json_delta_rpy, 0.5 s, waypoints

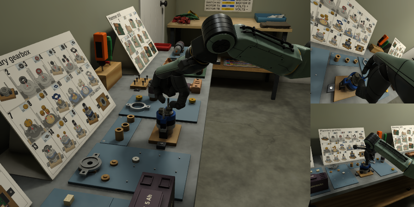R 562 -69 87, 3 -6 -100, 50 -86 7, 9, tips 22 36 129, 23 77 131, 8 52 90, -13 49 79. Camera 753 659 437, -19 -89 -42, -98 21 0

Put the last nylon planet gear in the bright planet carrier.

{"arm": {"position": {"x": 54.2, "y": 57.8, "z": 4.7}, "rotation": {"roll": 0.1, "pitch": -0.1, "yaw": 15.9}, "grip": 0.10, "thumb": {"thumb_x": 0.1, "thumb_y": -1.6, "thumb_z": 0.1}, "index": {"index_x": 0.0, "index_y": 1.4, "index_z": -0.3}, "middle": {"middle_x": 0.0, "middle_y": -0.2, "middle_z": 0.0}, "ring": {"ring_x": 0.0, "ring_y": 0.0, "ring_z": -0.3}}}
